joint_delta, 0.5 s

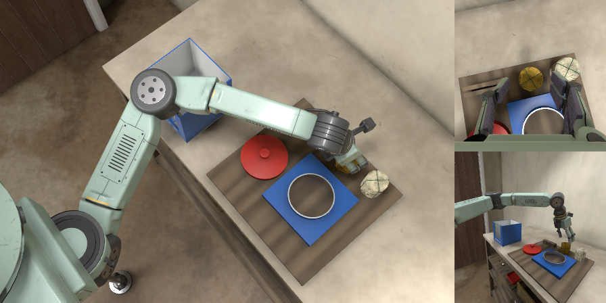R joints -31 106 89 92 94 73 -51, 851 -169 918, 43 -9 -90, -22 -98 0, 76. Torso joints 608. Base. Camera 377 -316 1972, 21 30 -93, 77 -63 -3

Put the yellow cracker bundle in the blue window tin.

R514467537493538468488488 B500500500
